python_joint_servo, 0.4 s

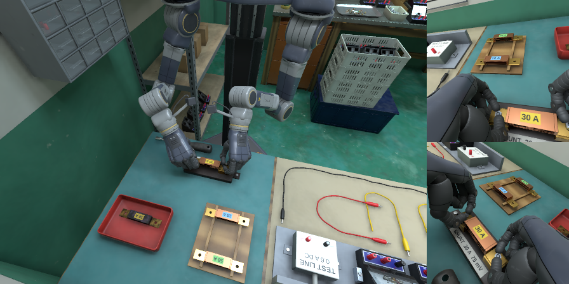R joints 37 28 -51 102 47 -82 3, 460 -60 37, -19 32 -93, 86 51 0, 0, tips 18 35 107, 19 56 108, 6 44 74, -9 40 66, -21 39 60. L joints -23 12 -10 112 -22 -88 66, 462 38 38, 19 -32 -93, -86 -51 0, 0, tips 18 -35 107, 19 -56 108, 6 -43 74, -10 -41 66, -22 -39 59. Torso joints 521. Base. Camera 847 106 633, -62 -17 -77, -25 97 0
right.servo_j([0.648, 0.481, -0.890, 1.772, 0.816, -1.425, 0.045])
right.gripper.move(0.000)
right.move_thumb(0.018, 0.035, 0.107)
right.move_index(0.019, 0.056, 0.108)
right.move_middle(0.006, 0.044, 0.074)
right.move_ring(-0.009, 0.040, 0.066)
right.move_little(-0.021, 0.039, 0.060)
left.servo_j([-0.409, 0.204, -0.175, 1.948, -0.392, -1.535, 1.146])
left.gripper.move(0.000)
left.move_thumb(0.018, -0.035, 0.107)
left.move_index(0.019, -0.056, 0.108)
left.move_middle(0.006, -0.043, 0.074)
left.move_ring(-0.010, -0.041, 0.066)
left.move_little(-0.022, -0.039, 0.059)
torso.move(0.521)
base.move(0.000, 0.000, 0.000)

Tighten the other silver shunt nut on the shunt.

right.servo_j([0.642, 0.356, -0.904, 1.898, 0.540, -1.395, 0.308])
right.move_thumb(0.018, 0.039, 0.104)
right.move_index(0.019, 0.051, 0.105)
right.move_middle(0.006, 0.044, 0.072)
right.move_ring(-0.009, 0.040, 0.063)
right.move_little(-0.021, 0.039, 0.058)
left.servo_j([-0.308, 0.180, -0.127, 1.975, -0.129, -1.437, 0.790])
left.move_thumb(0.018, -0.038, 0.104)
left.move_index(0.019, -0.053, 0.106)
left.move_middle(0.006, -0.043, 0.071)
left.move_ring(-0.010, -0.041, 0.063)
left.move_little(-0.021, -0.040, 0.057)
